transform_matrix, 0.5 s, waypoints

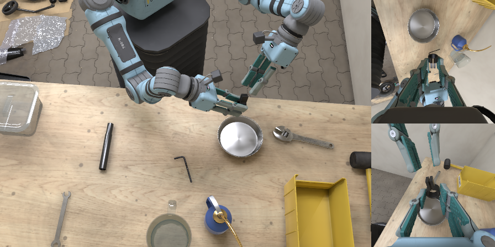R 537 -97 219, 54 64 -55, 82 -54 17, 30. L 539 -46 274, 4 -60 -80, 80 -46 38, 27. Camera 774 -507 1081, -30 27 -91, 65 76 1
right matrix: 0.189 0.822 0.537 0.537 0.539 -0.544 0.643 -0.097 0.821 0.168 -0.546 0.219; gripper: 0.030
left matrix: 0.595 0.803 0.035 0.539 0.655 -0.458 -0.601 -0.046 -0.466 0.380 -0.799 0.274; gripper: 0.027

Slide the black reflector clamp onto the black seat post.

right matrix: 0.192 0.823 0.534 0.537 0.538 -0.544 0.644 -0.098 0.821 0.163 -0.547 0.219; gripper: 0.000
left matrix: 0.594 0.804 0.027 0.543 0.648 -0.458 -0.608 -0.067 -0.477 0.379 -0.793 0.242
